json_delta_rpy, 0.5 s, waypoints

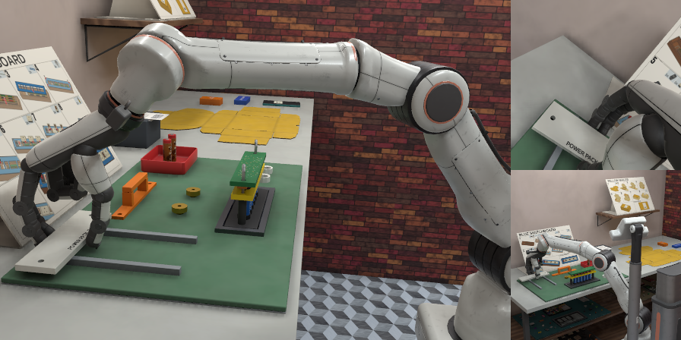R 786 227 33, 0 0 -100, 100 2 0, 53, tips 21 28 176, 34 103 178, 9 103 178, -14 57 93, -30 56 84. Base. Camera 439 895 368, 10 -95 -30, -99 -12 4

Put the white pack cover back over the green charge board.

{"arm": {"position": {"x": -27.7, "y": -23.4, "z": 39.2}, "grip": 0.27, "thumb": {"thumb_x": 1.1, "thumb_y": 15.3, "thumb_z": -2.2}, "index": {"index_x": -0.4, "index_y": -8.2, "index_z": -1.1}, "middle": {"middle_x": 0.0, "middle_y": -6.5, "middle_z": -1.5}, "ring": {"ring_x": 0.1, "ring_y": 0.5, "ring_z": -8.2}, "little": {"little_x": 0.9, "little_y": 2.2, "little_z": -7.1}}}
